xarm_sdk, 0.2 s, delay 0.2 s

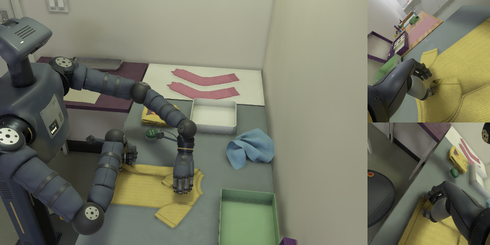R 332 55 25, 0 -13 -99, 1 99 -13, 28, tips 15 25 124, 21 68 125, 4 68 125, -12 68 122, -28 71 109. L 573 -32 26, -1 -6 -100, 1 100 -6, 30, tips 15 -24 124, 21 -70 125, 4 -70 125, -13 -70 121, -28 -72 109. Base. Camera 686 -963 1042, -8 79 -60, 99 11 1
right.set_servo_cartesian([332.0, 55.1, 25.1, -172.3, 0.2, 179.4])
right.set_gripper_position(247)
right.move_thumb(14.8, 25.5, 124.1)
right.move_index(21.1, 68.3, 125.2)
right.move_middle(4.0, 68.4, 125.2)
right.move_ring(-12.2, 68.4, 121.9)
right.move_little(-27.8, 70.9, 109.3)
left.set_servo_cartesian([572.6, -32.4, 26.3, -176.7, -0.5, 179.6])
left.set_gripper_position(269)
left.move_thumb(14.9, -24.1, 124.0)
left.move_index(21.0, -69.5, 125.1)
left.move_middle(3.9, -69.6, 125.1)
left.move_ring(-12.8, -69.9, 121.5)
left.move_little(-27.7, -71.8, 109.1)
base.move(0.0, 0.0, 0.0)

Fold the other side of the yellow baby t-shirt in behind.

right.set_servo_cartesian([330.9, 33.1, 24.2, -171.3, 0.4, 179.4])
right.set_gripper_position(249)
right.move_thumb(14.6, 25.6, 124.1)
right.move_index(20.9, 69.1, 124.8)
right.move_middle(4.4, 68.6, 124.5)
right.move_ring(-12.4, 67.9, 121.2)
right.move_little(-27.7, 71.0, 109.2)
left.set_servo_cartesian([572.9, -53.4, 25.3, -175.2, -0.3, 179.5])
left.move_thumb(14.8, -24.3, 124.0)
left.move_index(21.2, -69.8, 125.2)
left.move_ring(-13.0, -69.1, 121.8)
left.move_little(-27.0, -71.8, 109.5)
base.move(0.1, 0.0, 0.0)
